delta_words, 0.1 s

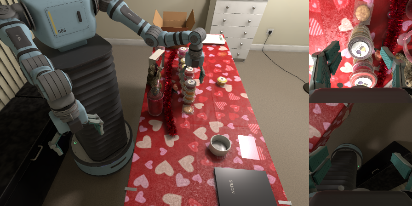R -237 517 354, 0 100 0, -77 0 -64, 120. L 192 609 803, 2 100 -1, -100 2 5, 84. Camera 773, 0 70 72, 100 0 0

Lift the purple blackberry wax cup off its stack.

R right 0 tipaway 0 L down 15 away 2 cw 1 tipleft 1
